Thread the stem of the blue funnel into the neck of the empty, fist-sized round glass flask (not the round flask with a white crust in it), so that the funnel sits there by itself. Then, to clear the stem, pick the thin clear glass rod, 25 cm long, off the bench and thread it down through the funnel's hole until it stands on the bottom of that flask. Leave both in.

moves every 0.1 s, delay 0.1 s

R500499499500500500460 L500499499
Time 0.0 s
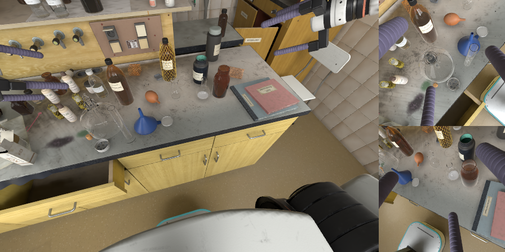C555 R559554381434555552535461585116e642576279 L400568342534563569591497458116e344562212

R497501498499500500460
R492505497497500500460
R483510497495500501460
R474516497492500502460
R466521496489500502462
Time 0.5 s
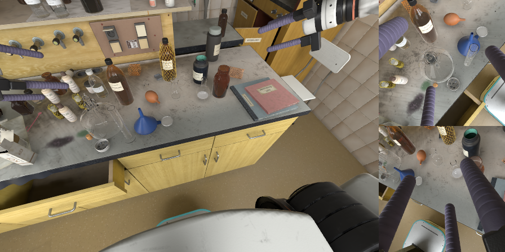C555 R553557381433557548535467588066e641575280 L400568342534563569591497458116e344562212

R460525494487500502500
R457527494486500502500
R457527494486500503500 L500499498
R457527494486500503500
R457527494487500503500e487478523 L500499498
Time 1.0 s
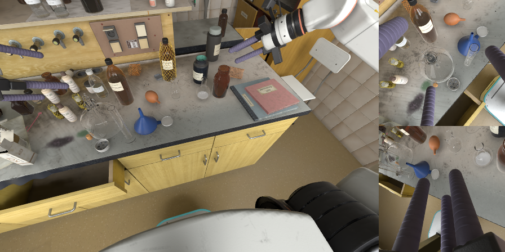C555 R528574378431565530536495593033e637559290 L400568342534564569591497458116e344562212

R457527494487500503500
R457527493486500503500
R457526494486500503500
R457526494486501503500
R457526494486501503500
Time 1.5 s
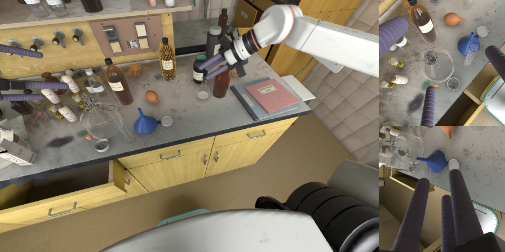C555 R507588376428568514536519591033e630550302 L400567342534564569591497458116e344562212

R457526495486500503500
R458526495487500503500
R458526495487500503500
R458525495486500504500
R458525495486501504500
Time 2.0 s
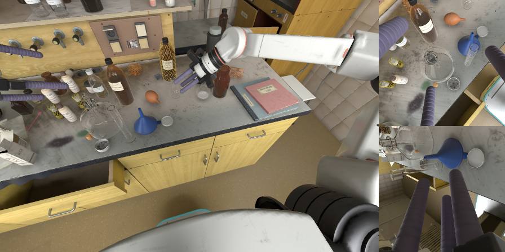C555 R483603373425566496535545582033e613545320 L400567341534564569591497458116e344562212

R457526495487501503500
R457525495487500503500
R461523495487500503500
R466520496489501503500
R475514497492501503500
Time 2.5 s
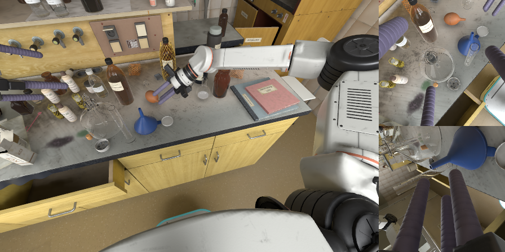C556 R458619370422559479533568566033e591555337 L400568341534563569591497458116e345562211

R484509498495500502500
R492504499
R498501499499501501500
hold
R502498500500500500500
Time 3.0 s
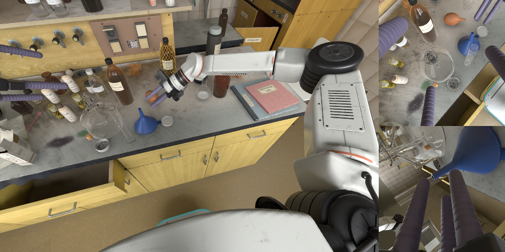C555 R453622370421556476532572562033e587559340 L400567341534563569591497458116e345562211

hold
hold
R499501498
R495503497
R490506496
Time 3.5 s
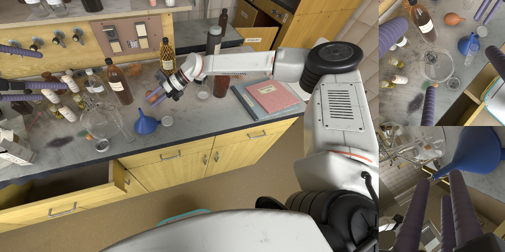C555 R452622370421556476532572562033e586559340 L400567341534563569591497458116e345562211

R485510494
R482512493e486512506
R480513493e485515506
R481513493e483513506
R484511493e484509505
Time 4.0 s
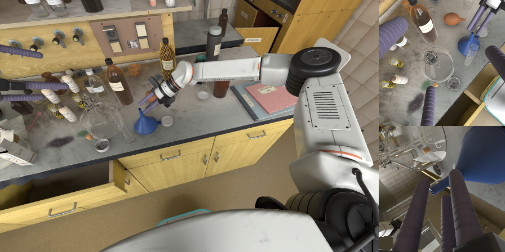C555 R443629367421556475532572562033e580564343 L400568341534563569591497458116e345562211

R488508495e486505504
R492506496
R495503497
R497502498
hold
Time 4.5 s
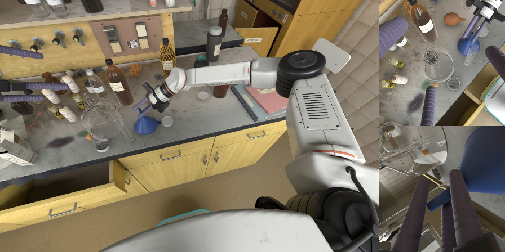C555 R437634365421556476532572562033e574567344 L400568341534563569591497458116e345562211

hold
R501499499500500500490
hold
hold
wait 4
R502499499500500500492
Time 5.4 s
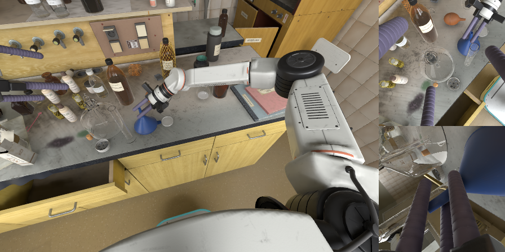C555 R436634365421556476532572562028e573567344 L400568341534563569591497458116e345562211

hold
hold
R501499499500500500504
hold
hold
R502499498
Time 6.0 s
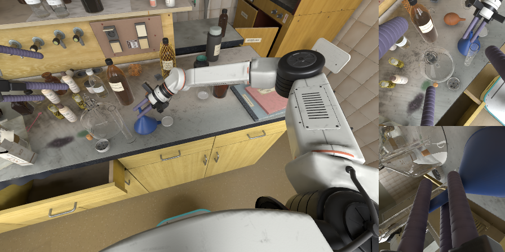C555 R436634365421556476532571562026e573567344 L400568341534563569591497458116e345562211

hold
hold
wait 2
R501492499
R501485499
R501474499
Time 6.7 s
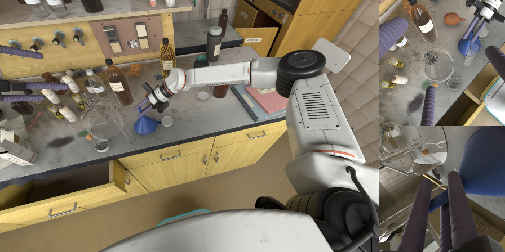C556 R437633365421556476532572562026e574566344 L400568341534563569591497458116e345562211

R502465498
R502455499
R502451499 L502499499500500500460
R502454500503499501500e502476495 L503498500499500500460
R504461500505498502500 L505496501498499499460
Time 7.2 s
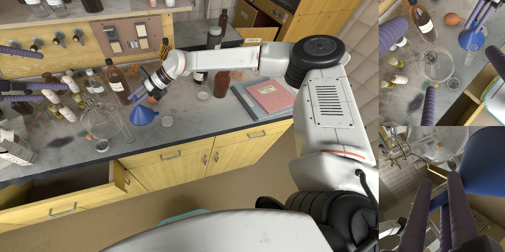C555 R437613365421556476532571562026e576555343 L400568341534563569591497458116e345562211

R506469501509496502500 L507494503497499498460
R508477502512495502500 L510492504496498497460
R509483502514495503500 L512490505494498495463
R510486503516494504500 L513489506493498495500
R511487503516494504500 L513489507493497495500
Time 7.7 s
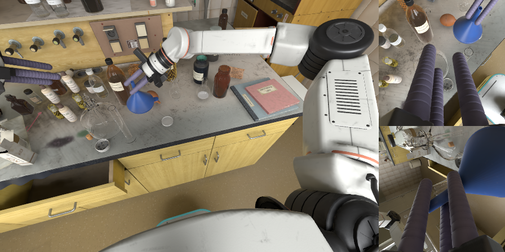C555 R440597366420557481525559577026e581547339 L404565343536567565591489461030e345556216

R511488503516494503500 L514489507493497495500
R510487502516494503500 L514489506494498495500
R510487502516494503500 L513489506494498495500
R510487502517494503500 L513489506493498495500
R510487502517495503500 L514489506493497495500
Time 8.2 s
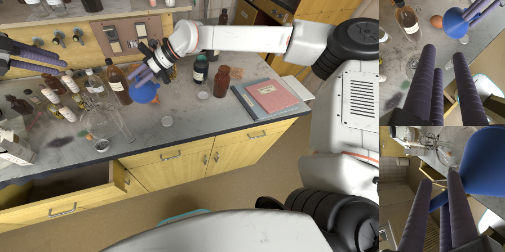C556 R445590368418557490511533594026e588546336 L410559348540571558591475468030e347546226

R510487502516495504500e510499495 L514489506493497495500
R510487502516494504500 L513489506493498495500
R510486502516494503500 L513488507494498495500
R510487503516494503500 L513488506494497494500
R509487502516494503500 L514489506493497494500
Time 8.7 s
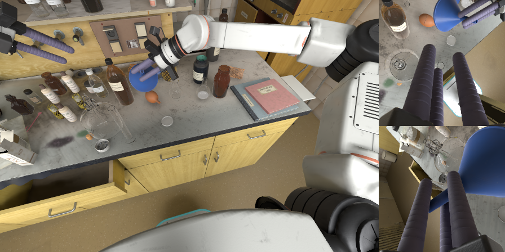C556 R450583370415553499499499600026e596546332 L418553352545575549589461477030e351536236

R510487502516494503500 L513489506493498495500
R510486502517494504500 L513489506493498495500
R510486502517494504500 L513489507494497495500
R509487501516494503500 L514488506494497495500
R509487501516494503500 L513488505493498495500
